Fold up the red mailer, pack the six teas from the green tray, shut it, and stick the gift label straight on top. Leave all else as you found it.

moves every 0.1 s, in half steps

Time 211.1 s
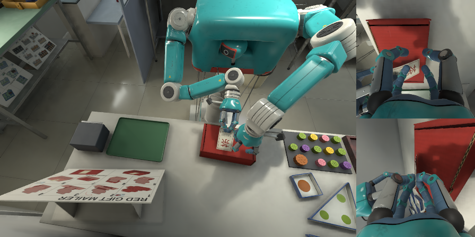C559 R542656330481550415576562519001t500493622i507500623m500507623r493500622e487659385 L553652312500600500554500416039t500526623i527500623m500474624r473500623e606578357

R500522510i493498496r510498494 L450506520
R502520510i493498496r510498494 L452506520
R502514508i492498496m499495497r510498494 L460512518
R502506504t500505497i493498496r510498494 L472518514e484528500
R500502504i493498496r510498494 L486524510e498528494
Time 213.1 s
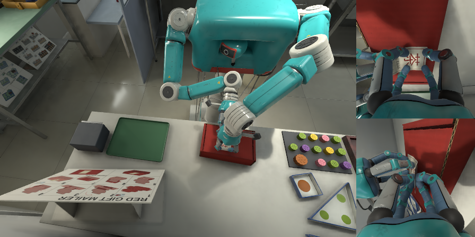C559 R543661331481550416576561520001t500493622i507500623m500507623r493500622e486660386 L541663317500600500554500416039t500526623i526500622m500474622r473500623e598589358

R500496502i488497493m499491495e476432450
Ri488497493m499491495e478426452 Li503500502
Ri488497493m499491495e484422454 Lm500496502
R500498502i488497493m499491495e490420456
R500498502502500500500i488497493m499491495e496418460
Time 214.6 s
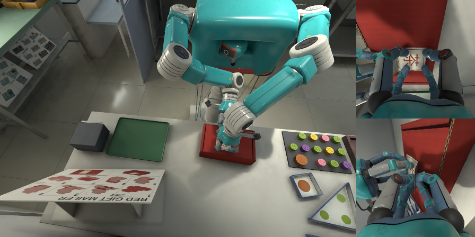C559 R543661331482550415577561520001t500493622i507500623m500507623r493500622e494594364 L541663317500600500554500416040t500526623i527500623m500473623r473500623e598589358

R498494502500502502500t500502499i496499498m500497499r504500498e540444508
Rt500499500i501500500m500501500r499500500e524468506
Rt500498500i502500500m500502500r498500500
R498496502t500497500i503500500m500503500r497500500 Lm500497501
Rt500497500i504500500m500504500r496500500 Li503500501
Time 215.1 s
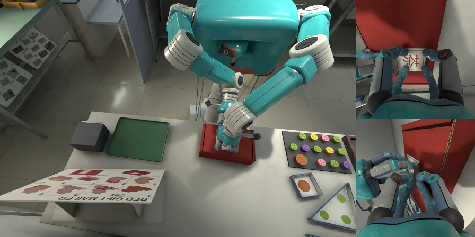C559 R542661331481550415577561519006t500490623i509500623m500510623r490500623e500586365 L541663317500600500554500416041t500526623i528500623m500471623r473500623e598589358

Rt500493500i508500500m500508500r493500500 Lm500498501
Rt500493500i509500500r493500500 Li502500501m500499501
Rt500495500i509500500m500505500r495500500 Li501500500
Ri504500500r498500500 Lm500501500
Ri501500500
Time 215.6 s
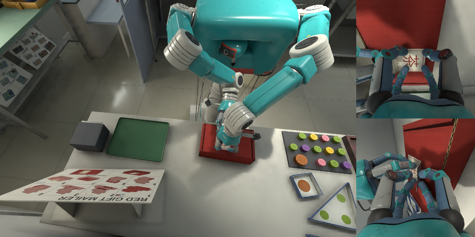C559 R542661331481549415577562519020t500483623i518500622m500517623r483500623e500586365 L541663317500600500554500416042t500526623i529500624m500471624r473500623e598589358

R502498502i500500501 Li499500500
R502496502 Lt500501500i498500500m500502500
R500494502i499500501
R500494502i499500500
R502494508 L502502502i498500499m500503499
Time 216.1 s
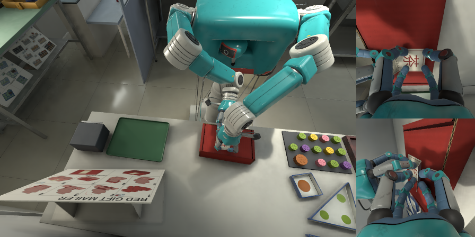C559 R542660332481550415577562519021t500483623i517500623m500517623r483500623e500585365 L541663317500600500554500416042t500527623i528500624m500471624r474500623e598589358

R504492516
R506490524 Lm500503499
R506486530 L502500502m500501500
R506478540 L502494504r499500501
R502470550e512478506 L502484504i501500500
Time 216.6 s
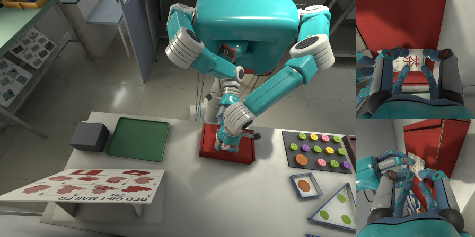C559 R544657338481550415577562519021t500483623i517500623m500517623r483500623e502584366 L541663317500600500554500416040t500527623i526500623m500474623r473500623e598589358

R480464548e484476504 L502474512
R454460538500500500500e454478504 L504470520r501500500
R432462526504500498500 L506478532
R424464516506500498500 L508488542
R414466504514502498500 L510502538
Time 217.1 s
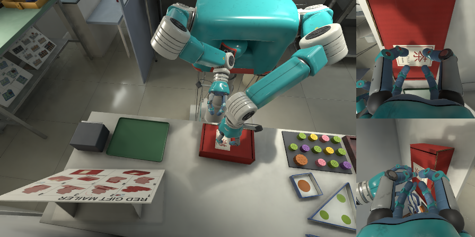C559 R531648347482552416577560521021t500483623i517500623m500517623r483500623e489576368 L542658324500600500554500416040t500527623i527500623m500474623r473500624e602580358

R404466492524502496500 L508512528
R398470484530500494500 L502516516
R402470482530500494500 L500516506
R420474486524500494500 L500514502
R442480490518500496500 L502510502
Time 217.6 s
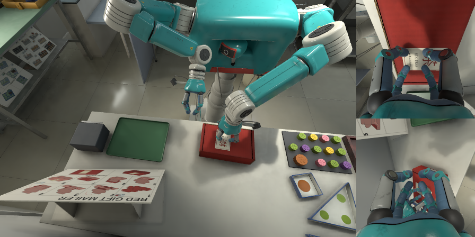C559 R506641344485571431580550534021t500483623i517500623m500517623r483500623e453566389 L543662327500600500554500416040t500527623i527500623m500474623r473500624e603580358

R466488494510500498500 L502506502
hold
hold
hold
hold
L500502502
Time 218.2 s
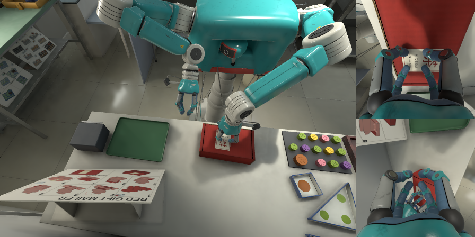C559 R502640343486574435580547536021t500483623i517500623m500517623r483500623e448565393 L543663327500600499554500416040t500527623i527500623m500474623r473500623e603580357

L500504502498500500500
L500506504496500500500
L502506504496500500500r499500500
L502506504498500500500
hold
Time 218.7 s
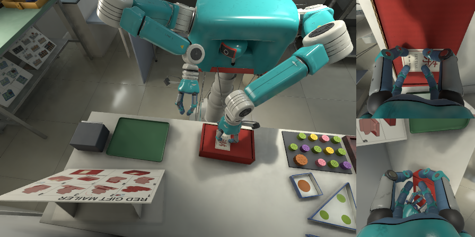C559 R502640343486574435580547536021t500483623i517500623m500517623r483500623e448565393 L543664327499600496554498416040t500527623i527500623m500474623r474500623e603579358

Lm500499500
Lt500499500
Rt500495500i505500500m500505500r495500500 L500502502t500505500i505500500m500494500r494500500
R494494500t500487500i513500500m500513500r486500500 L500494502t500515500i513500500m500484500r483500500
R484492500502500500500t500481500i519500500m500519500r480500500 L502480502t500522500i517500501m500477500r476500500
R472490498506500498500e478492530 L510460500m500482500r481500500
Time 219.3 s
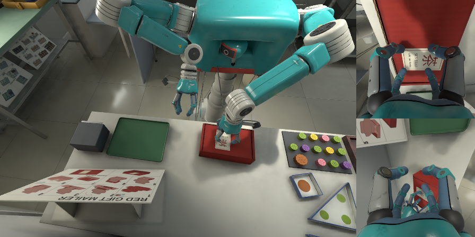C559 R499640343486575436580547537047t500469623i529500623m500529623r470500623e446565395 L544661327499600497554498416071t500543623i539500623m500458623r458500623e603579358

R462486496508500498500t500491500 L524444498t500506500i508500500m500492500r493500500
R456484494508500498500i505500500 L550438492502500500500t500499500m500499500
R452484494510500498500 L574434484m500502500r503500500
R452484494510500498500 L590436480504500498500m500502500
R452482494510500498500 L600438480504500498500
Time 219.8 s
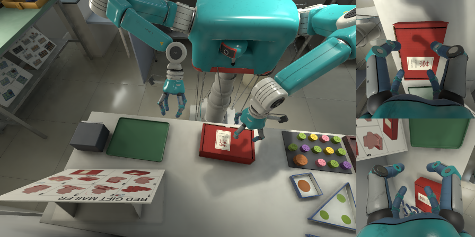C559 R487636341488581443581541541060t500463623i536500623m500536623r463500623e438565407 L561645323500600499554499416076t500545623i544500623m500455623r455500623e618567358

R452484494510500498500 L606444478
R454484494508500498500 L608452478502500500500
R454484494508500498500 L608462478
R456486494508500498500 L600470480
R466488496506500500500 L576478486
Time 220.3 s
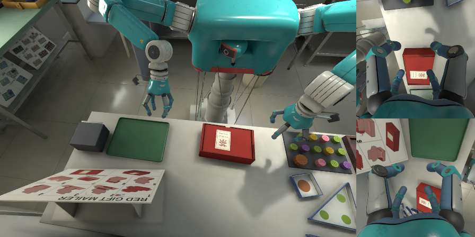C559 R474633340490586450582536544060t500463623i536500623m500536623r463500623e432567416 L589635317499600500554500416076t500545623i544500623m500455623r456500623e642560360

R478492498504500500500 L552486492
R490494500 L524492496
hold
L500498502
L500498502
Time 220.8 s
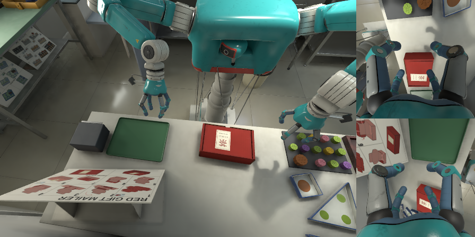C559 R473633340490586451582535545060t500463623i536500623m500536623r463500623e431567418 L594634316500600500554500416076t500545623i544500623m500455623r456500623e647560361

hold
hold
hold
hold
hold
